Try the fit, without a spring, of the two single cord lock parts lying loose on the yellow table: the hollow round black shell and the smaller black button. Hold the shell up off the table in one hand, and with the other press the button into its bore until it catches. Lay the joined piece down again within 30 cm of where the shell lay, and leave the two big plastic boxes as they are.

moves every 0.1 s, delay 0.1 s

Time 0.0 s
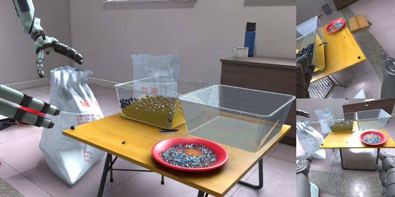C514 R428543410541546579582519446152t500408677i515590678m485590678e359433348 L405546568561560447423528443152t500592677i515409678m485409678e349425569

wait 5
L500500500
hold
R500500500
hold
hold
R499499502502501501500t500504500i500497500m500497500 L501501499t500496500i500504500m500504500
R498499505504502502500t500507500i500493500m500493500 L502502496500499500500t500493500i500508500m500508500
R496498509508504503500t500510500i500490500m500490500 L504503493500497500500t500490500i500510500m500510500
R493497512512506505500t500510500i500490500m500490500 L506503491500496501500t500490500i500510500m500510500
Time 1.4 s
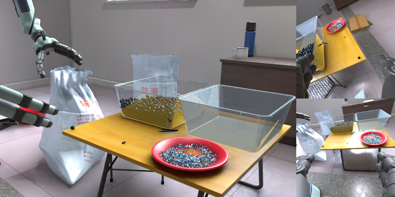C514 R428543412542544580581523445149t500414677i515585679m485585679e359433347 L406547567561560448423528442148t500587677i515416678m485416678e349425569

R492498515514507506500t500509500i500490500m500490500 L506504489500496501500t500491500i500510500m500510500
R492497517515508506500t500507500i500490500m500489500 L507505488500496501500t500492500i500510500m500510500
R491496518515508506500t500506499i500490499m500490499 L507506487500495501500t500494500i500511500m500511500
R491496517516508506500t500506499i500490499m500490499 L507505487500495500500t500494500i500511500m500511500
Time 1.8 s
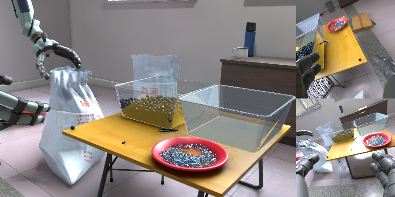C514 R425541419547531582572541444125t500425677i515572679m485572679e361438344 L409549563563560452427527437124t500575677i515428678m485428678e350424568

R492497517516508506500t500506500i500489500m500490500 L507505488501495500500t500494500i500511500m500511500
R492497517516508507500t500507500i500489500m500489500 L507506488501496501500t500493500i500511500m500511500
R491496518515508507500t500508500i500489500m500488500 L507505487500496501500t500492500i500511500m500511500
R491497518515508506500t500509500i500488500m500488500 L507505488500495501500t500492500i500511500m500511500
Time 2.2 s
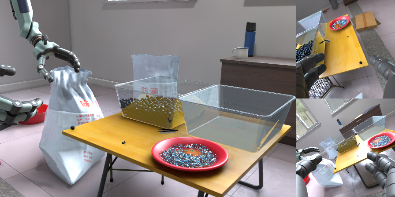C514 R421539426555517582560560447104t500432677i515559678m485559678e364445341 L412551558566561457431527433103t500567677i515442678m485442678e352424566

R492496518516508506500t500509500i500488500m500488500 L507505487500495501500t500491499i500512498m500512498
R492496518516508506500t500509500i500488500m500489500 L508505487500496501500t500491500i500512493m500512493
R491496518515507506500t500509500i500488500m500488500 L508506488500496500500t500491500i500512488m500512488
R491497518515507506500t500509500i500488500m500488500 L507506488500495500500t500491500i500510485m500510485
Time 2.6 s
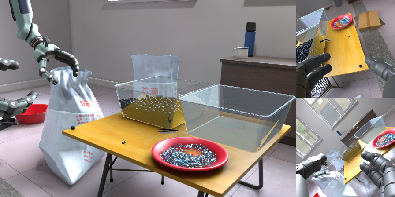C514 R418537435564503577547577457076t500445677i515543678m485543678e368457339 L415554552569562461436526428074t500556677i515459672m485459672e354424566

R491497518516508506500t500509500i500488500m500488500 L507505487501495501500t500491497i500510488m500510488
R491496519516508506500t500510500i500488500m500488500 L507505487501495501500t500490492i500510493m500510493
R492496518516508506500t500511500i500488500m500488500 L507505488500495501500t500489488i500510498m500510498
R492496518515508506500t500511500i500489500m500489500 L507506488500496501500t500489485i500510500m500510500
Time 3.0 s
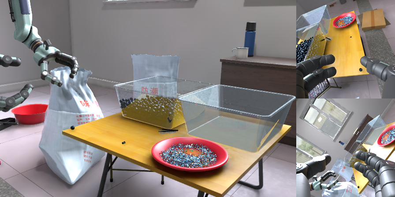C514 R415535441572494570537588470054t500455677i515531678m485531678e372467339 L418556547570563466441526424052t500544672i515470660m485470660e356424565

R491496518515508506500t500511500i500495500m500495500 L508505487500496501500t500490489i500505500m500505500
R491495519516508506500t500511500i500496500m500496500 L508505487500495500500t500491494i500505500m500505500
R491496519516508507500t500512500 L507506488500495500500t500493498
R491496519515508507500t500501500 L507506488500495501500t500494500
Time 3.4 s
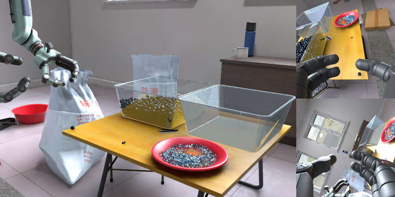C514 R412534449580487558526596487033t500468677i515523678m485523678e376485341 L421558542572563471446525420032t500532659i515477660m485477660e360426564

R492496517514507506500t500503499i500496499m500496499 L507505489500496501500t500495500
R494496514513506504500t500502500i500499500m500499500 L506504490501497501500t500494500
R495497511510505503500t500505500i500501500m500501500 L504503492501497500500t500495500
R496498508506504502500t500504500 L503502494500498500500t500499499i500502499m500502499
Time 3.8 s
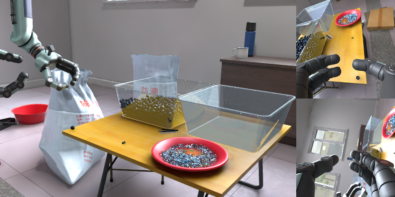C514 R409532455587483546516598505025t500473677i515521678m485521678e378507348 L424560537573564476450525417023t500524659i515479660m485479660e365428562

R498499504503502501500i500499500m500499500 Lt500498499i500503499m500503499
Rt500504499i500495499m500495499 Lt500501500i500501500m500501500
R500500500t500501500i500499500m500499500 Lt500498500i500501500m500501500
Ri500502500m500502500 Li500499500m500499500
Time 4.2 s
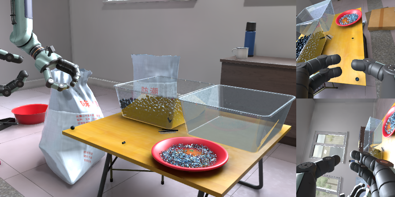C514 R408531456588483544516598507020t500477676i515519678m485519678e378511349 L424561537573564476451525417020t500523658i515481660m485481660e366428562

Lt500499500i500499500m500499500
R500502500 L500502500
R500507500e500507499 L500507500e499507501
R500513500e500515499 L500513500e498514500
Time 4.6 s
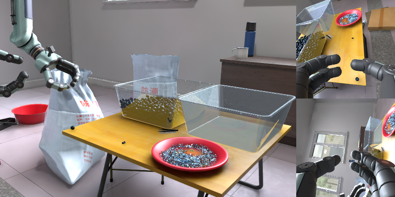C514 R408532457588483544516598507023t500477676i515522678m485522678e378511350 L424561537573564476451525417020t500522658i515480660m485480660e366428562

R500519500e500521499 L500519500e499519500
R500524500e500523500 L500524500e502524502
R500527500e500524501 L500527500e504527503
R500524500e500523500 L500524500e502524501
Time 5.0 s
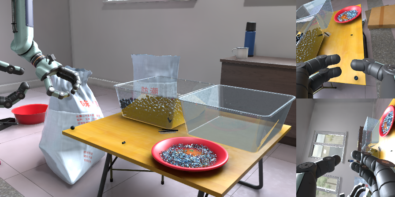C514 R408541457588483544516598507023t500477676i515522678m485522678e378519349 L424570537573564476451525417020t500522658i515480660m485480660e366436563

R500521500e500521500 L500521500e500521500
R500520500e500521500 L500520500e499520500
R500521500e500521500 L500521500e500521500
R500521500e500521500 L500521500e500521500
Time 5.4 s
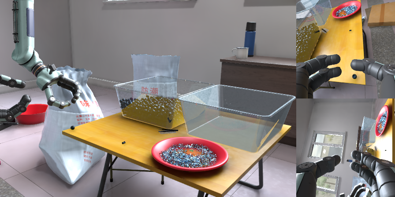C514 R408552457588483544516598507023t500477676i515522678m485522678e378531350 L424581537573564476451525417020t500522658i515480660m485480660e367448563

R500521500e500520500 L500521500e500520499
R500521500e500521500 L500521500e500521500
R500520500e500520500 L500520500e499520499
R500521500e500521500 L500521500e499521500
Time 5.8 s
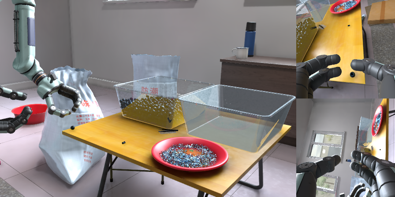C514 R408560457588483544516598507023t500477676i515522678m485522678e378537350 L425589537573564476451525417020t500522658i515480660m485480660e367455563

R500522500e500522500 L500521500e500522500
R500519500e500520499 L500519500e499519499
R500513500e501516499 L500513500e496513497
R500506500 L500506500e496507497
